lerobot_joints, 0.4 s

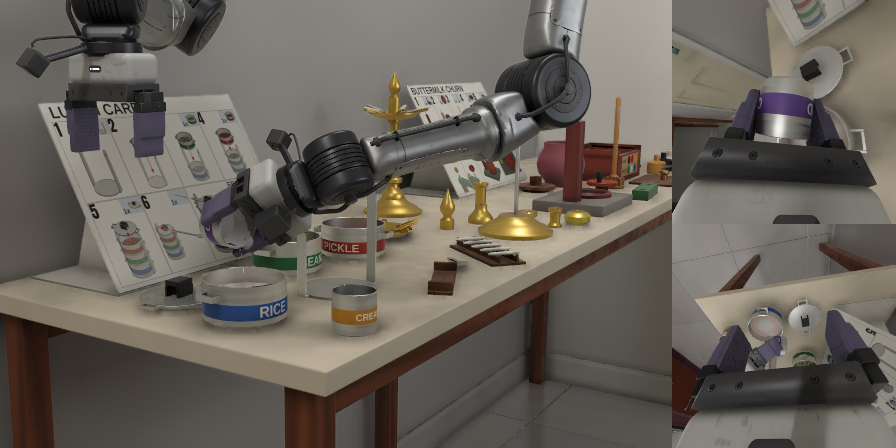R joints 46 8 -42 63 34 -96 30, 611 -108 233, 0 0 -100, 3 -100 0, 94. L joints 13 3 -32 70 68 -46 52, 472 -62 115, 24 -84 -48, -68 21 -71, 55. Torso joints 584. Base. Camera 1327 684 331, -82 -55 -18, -56 83 0
{"right_j1.pos": 46.0, "right_j2.pos": 8.1, "right_j3.pos": -42.2, "right_j4.pos": 62.7, "right_j5.pos": 33.9, "right_j6.pos": -95.8, "right_j7.pos": 30.1, "right_grip.pos": 100, "left_j1.pos": 13.4, "left_j2.pos": 2.8, "left_j3.pos": -32.4, "left_j4.pos": 70.4, "left_j5.pos": 68.2, "left_j6.pos": -45.6, "left_j7.pos": 52.1, "left_grip.pos": 59, "t1.pos": 584.1, "forward.pos": 0.0, "left.pos": 0.0, "turn_left.pos": 0.0}

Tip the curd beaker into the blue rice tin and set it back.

{"right_j1.pos": 46.0, "right_j2.pos": 8.1, "right_j3.pos": -42.2, "right_j4.pos": 62.7, "right_j5.pos": 33.8, "right_j6.pos": -95.8, "right_j7.pos": 30.1, "right_grip.pos": 100, "left_j1.pos": 14.0, "left_j2.pos": 2.2, "left_j3.pos": -37.8, "left_j4.pos": 75.5, "left_j5.pos": 40.3, "left_j6.pos": -47.2, "left_j7.pos": 70.0, "left_grip.pos": 54, "t1.pos": 584.1, "forward.pos": 0.1, "left.pos": 0.0, "turn_left.pos": 0.0}
